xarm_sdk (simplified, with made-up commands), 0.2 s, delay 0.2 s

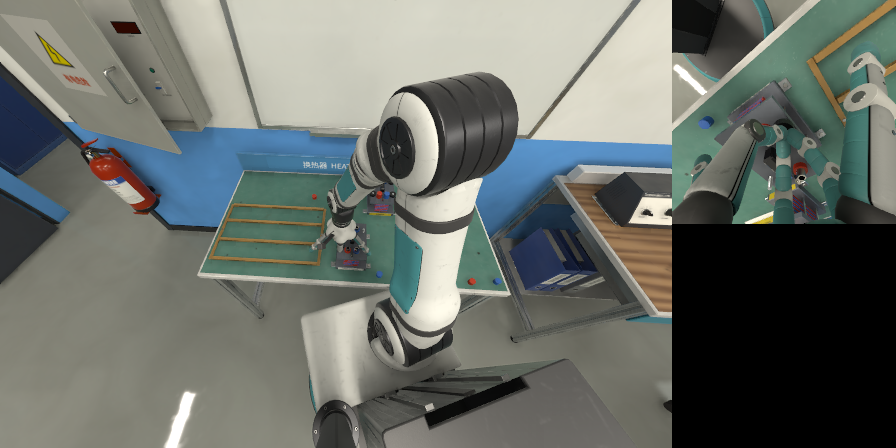R 407 37 110, 1 0 -100, 94 -33 1, 0, tips 0 -6 143, 103 -34 137, 8 3 144, -5 6 144, -102 -33 138. Base. Camera 10 168 828, 56 -16 -82, -27 -96 0
arm.set_servo_cartesian([407.3, 37.0, 109.6, 179.6, -0.2, 70.5])
arm.set_gripper_position(0)
arm.move_thumb(0.0, -6.1, 143.4)
arm.move_index(103.4, -33.7, 137.3)
arm.move_middle(8.5, 3.3, 143.7)
arm.move_ring(-5.0, 5.7, 143.7)
arm.move_little(-102.3, -33.1, 138.2)
base.move(0.0, 0.0, 0.0)

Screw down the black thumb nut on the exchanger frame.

arm.set_servo_cartesian([405.0, 35.4, 105.0, 179.9, -0.2, 21.8])
arm.move_thumb(0.0, -4.2, 142.5)
arm.move_index(94.3, -30.3, 143.0)
arm.move_middle(3.5, 4.0, 142.7)
arm.move_ring(-4.0, 5.4, 142.7)
arm.move_little(-93.2, -30.8, 143.7)
base.move(0.0, -0.1, 0.0)
